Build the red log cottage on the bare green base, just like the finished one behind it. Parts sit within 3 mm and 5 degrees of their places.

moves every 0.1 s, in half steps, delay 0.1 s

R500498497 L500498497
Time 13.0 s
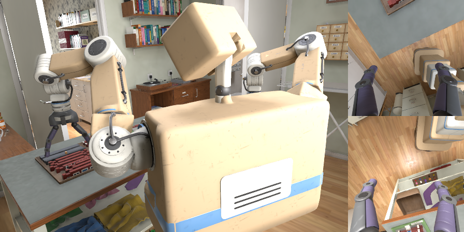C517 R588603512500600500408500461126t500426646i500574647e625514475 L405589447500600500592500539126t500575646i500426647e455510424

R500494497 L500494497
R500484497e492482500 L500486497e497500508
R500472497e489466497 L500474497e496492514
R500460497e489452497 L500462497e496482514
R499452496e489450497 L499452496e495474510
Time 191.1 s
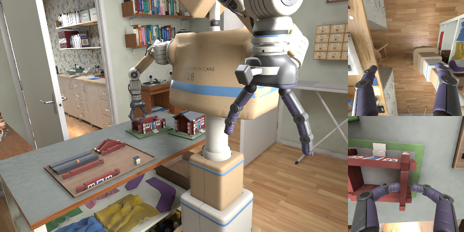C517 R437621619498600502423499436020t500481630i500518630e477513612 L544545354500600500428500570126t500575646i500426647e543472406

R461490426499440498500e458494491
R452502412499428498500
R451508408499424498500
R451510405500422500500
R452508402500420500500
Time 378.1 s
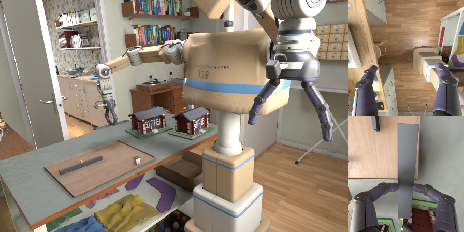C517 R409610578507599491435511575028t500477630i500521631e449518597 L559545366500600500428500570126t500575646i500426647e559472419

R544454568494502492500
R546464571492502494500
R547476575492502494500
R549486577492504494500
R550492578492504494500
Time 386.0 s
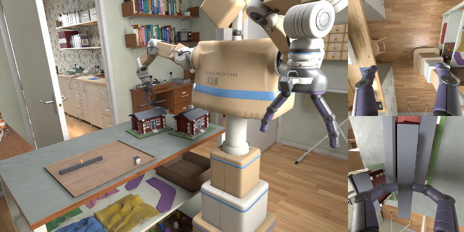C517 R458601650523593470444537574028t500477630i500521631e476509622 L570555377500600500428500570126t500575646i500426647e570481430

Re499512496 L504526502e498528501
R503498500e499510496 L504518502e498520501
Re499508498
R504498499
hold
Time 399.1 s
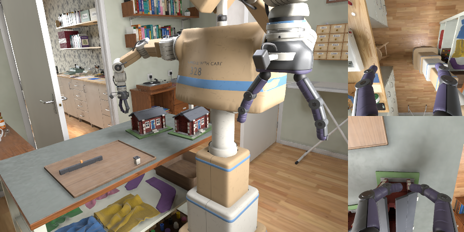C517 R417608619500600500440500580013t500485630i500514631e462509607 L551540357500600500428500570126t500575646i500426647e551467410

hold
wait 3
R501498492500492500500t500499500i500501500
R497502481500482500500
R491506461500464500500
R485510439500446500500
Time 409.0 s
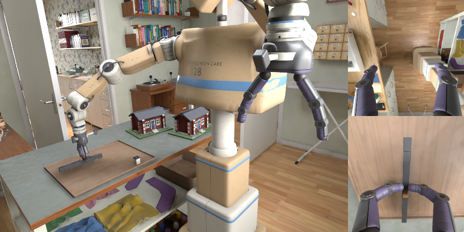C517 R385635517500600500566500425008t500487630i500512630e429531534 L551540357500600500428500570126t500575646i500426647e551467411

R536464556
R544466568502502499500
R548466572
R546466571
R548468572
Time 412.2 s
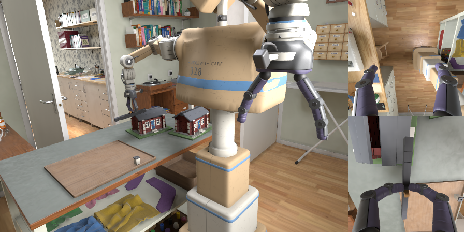C517 R434602599501600500562500421008t500488629i500513632e478506614 L551540357500600500428500570126t500575646i500426647e551467410

hold
hold
Re492488496
Re488468495
Re481456490
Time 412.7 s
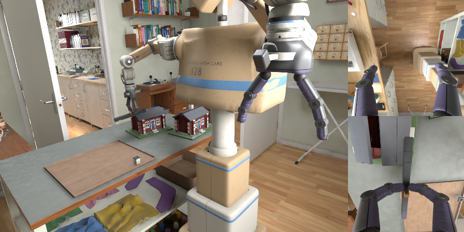C517 R434602599501600500562500421008t500488629i500513632e478505613 L551540357500600500428500570126t500575646i500426647e551467410

Re474452485
Re476454484
Re473456481
Re471460478
Re469462476
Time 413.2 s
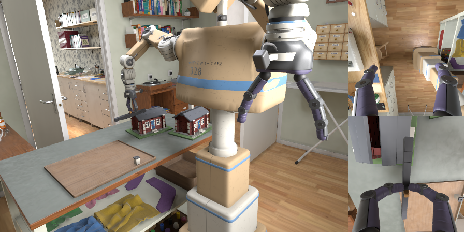C517 R434602599501600500562500421008t500488629i500513632e471493609 L551540357500600500428500570126t500575646i500426647e551467410

Rt500507496i500484489e471466475
R501496502500500503500e468468472
Re468472472
Re467476470
Re466482469
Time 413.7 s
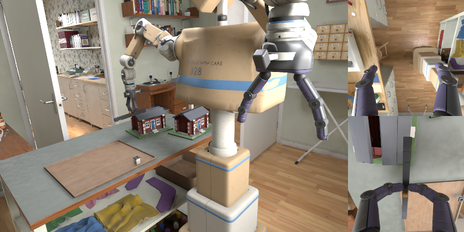C517 R434602599500600500562500421008t500487631i500511631e464484603 L551540357500600500428500570126t500575646i500426647e551467410

hold
Rt500510494i500487492
hold
hold
hold
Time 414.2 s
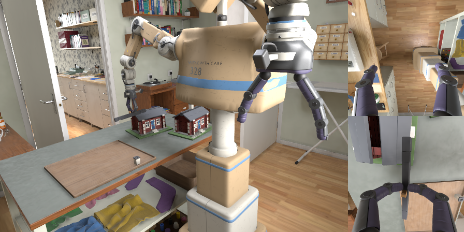C517 R434602599500600500562500421008t500486631i500511630e460481599 L551540357500600500428500570126t500575646i500426647e551467410

R508496506
R514492517501500502500
R525488536507500505500
R536484556509502508500
R544482565511502509500t500511492i500488494
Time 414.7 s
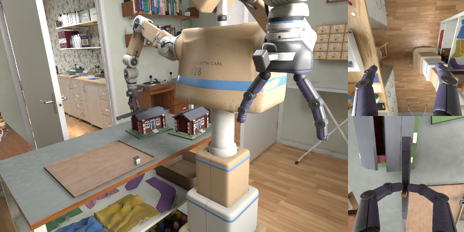C517 R437601605498600503562504421008t500486631i500511630e461480599 L551540357500600500428500570126t500575646i500426647e551467410

R546482571511502509500
R546486574513502510500
R548488575513502510500
R549492574513502510500
R546496571513502510500
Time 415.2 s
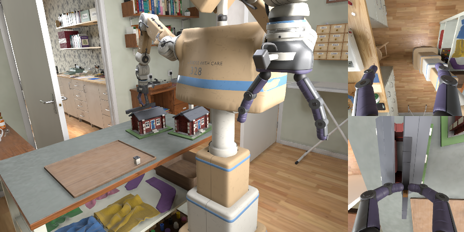C517 R448598624490599514559517421008t500487630i500512631e469476601 L551540357500600500428500570126t500575646i500426647e551467410

R539504559511500507500
R530512545508500506500
R518514524
R508512509
Rt500509494i500486491
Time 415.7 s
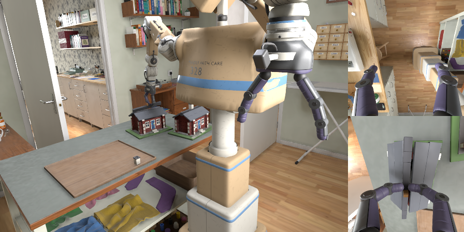C517 R455601635485597520558526423008t500488630i500512632e474479605 L551540357500600500428500570126t500575646i500426647e551467410

R503500500
hold
hold
hold
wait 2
R504500499
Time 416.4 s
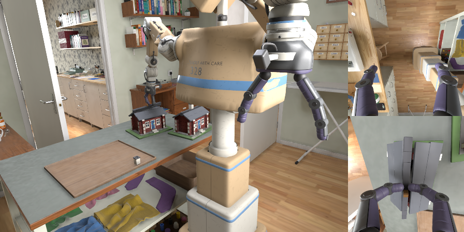C517 R455601636485597521558526422008t500487630i500512632e474480606 L551540357500600500428500570126t500575646i500426647e551467410

R504502499
R503508500
R503512500
R503512500
R503508500
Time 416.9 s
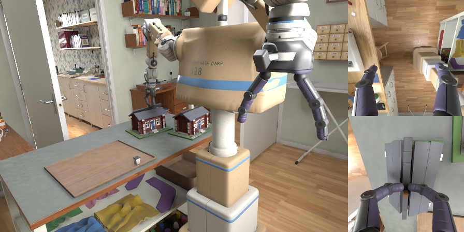C517 R455604635485597520558526422008t500487630i500512632e473482606 L551540357500600500428500570126t500575646i500426647e551467410

R503506500
R503504500
R504500502497500497500
R504498502493500495500
R503498500487500490500
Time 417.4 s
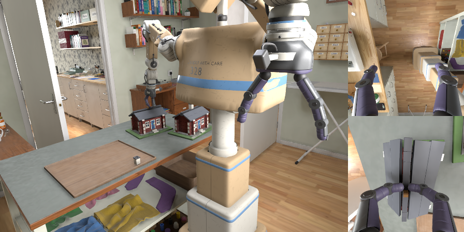C517 R455606636486597519558524422008t500487630i500512632e472484607 L551540357500600500428500570126t500575646i500426647e551467410

R501498502483500486500
R500498503481500484500
R500498506480500486500
R501498504484500490500
R501498502489500493500
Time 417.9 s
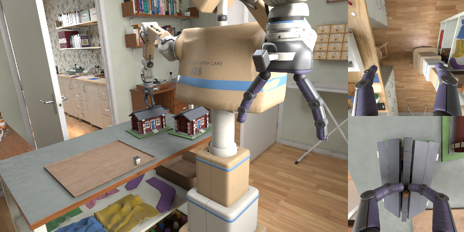C517 R455606636498600503560504420008t500487630i500512632e469486606 L551540357500600500428500570126t500575646i500426647e551467410

R501500502
R503500500499500498500
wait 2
Rt500505497i500492495
Rt500501500i500499500
Rt500498500i500502500
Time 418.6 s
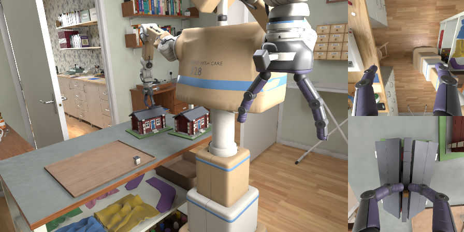C517 R455607636500600500560500420008t500487630i500512632e468488607 L551540357500600500428500570126t500575646i500426647e551467410

Rt500495500i500505500
hold
Rt500498500
hold
Ri500500499
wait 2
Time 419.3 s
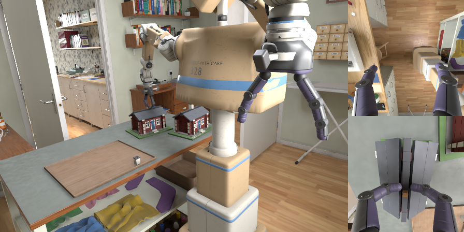C517 R455607636500600500560500420016t500483630i500516631e468488607 L551540357500600500428500570126t500575646i500426647e551467410

hold
R503490500t500494500i500505500
R503482500
R502470493
R501462483t500499500
R502470462500498500500i500501500
R501486439
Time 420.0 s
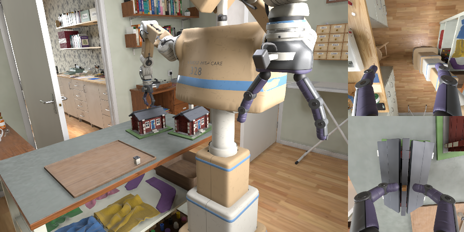C517 R455601635500600500560500420027t500478630i500521631e469483605 L551540357500600500428500570126t500575646i500426647e551467410

R498502420
R498512413500496500500
R499518412
R501522411498496501500
R501522411
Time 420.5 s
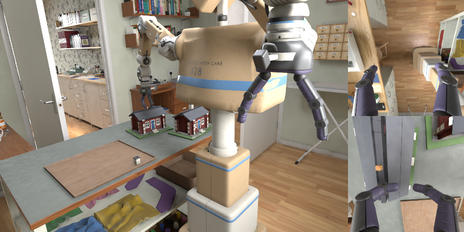C517 R454603615500600501562501421027t500478630i500521631e467478602 L551540357500600500428500570126t500575646i500426647e551467410

R499522409499496498500
R499522409499496498500
R498522410
R499522412498498501500
R499522412500496500500
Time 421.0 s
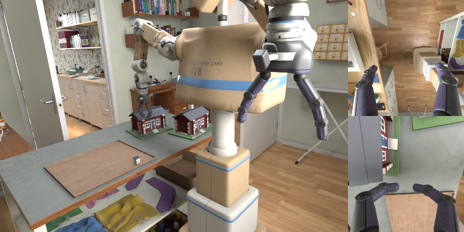C517 R453609591500600500564500423027t500478630i500521631e460484600 L551540357500600500428500570126t500575646i500426647e551467410

R499522412500496500500
R501522411500496500500
R501520411
R499522409500496500500
R498522410
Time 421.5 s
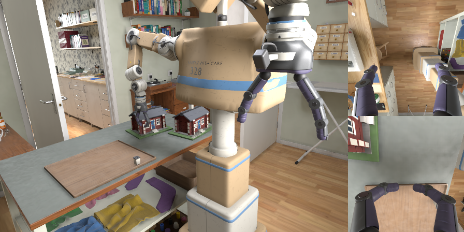C517 R452616568500600500566500425027t500478630i500521631e451498598 L551540357500600500428500570126t500575646i500426647e551467410

R498522410500496500500
R499522412
R499522412500496503500
R499522409
R498522410500496500500e470578421
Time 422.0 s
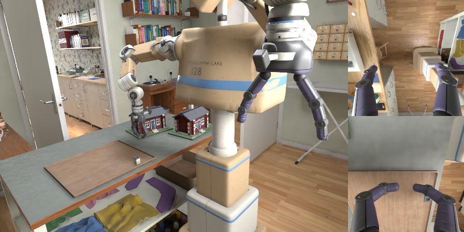C517 R451622544500600500569500427027t500478630i500521631e441520588 L551540357500600500428500570126t500575646i500426647e551467410

R498522410
R499522412500496500500
R501522423
R501520439501498502500
R502516462
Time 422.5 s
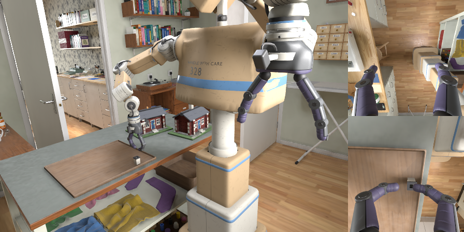C517 R450629521501600500571500429027t500478630i500521631e435537568 L551540357500600500428500570126t500575646i500426647e551467411

R503510482
R502504496
hold
hold
hold
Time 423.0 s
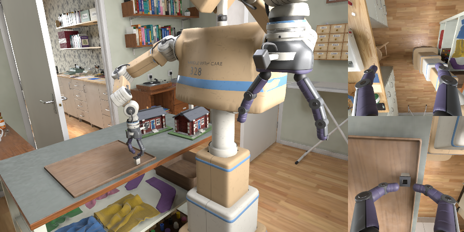C517 R450632516500600500571500430027t500478630i500521631e435541562 L551540357500600500428500570126t500575646i500426647e551467411

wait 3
R501500502
R501506502
R501512502498500501500
R501518502
R501516502
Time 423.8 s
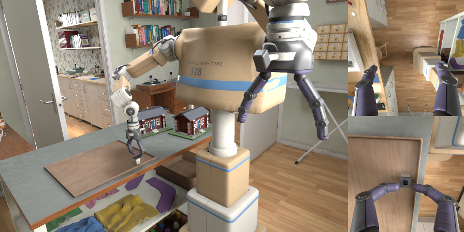C517 R450633516500600500571500430027t500478630i500521631e435542563 L551540357500600500428500570126t500575646i500426647e551467411

R501510502
hold
hold
hold
Rt500505500i500495500
R503496500
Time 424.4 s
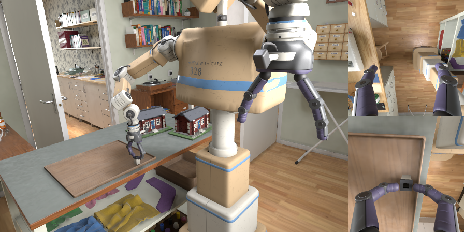C517 R449636516500600500571500430027t500478630i500521631e436543563 L551540357500600500428500570126t500575646i500426647e551467411

Rt500505500i500495500
R503496500t500500499i500497498
Rt500501498i500494497
Ri500495497
Rt500504498i500494497
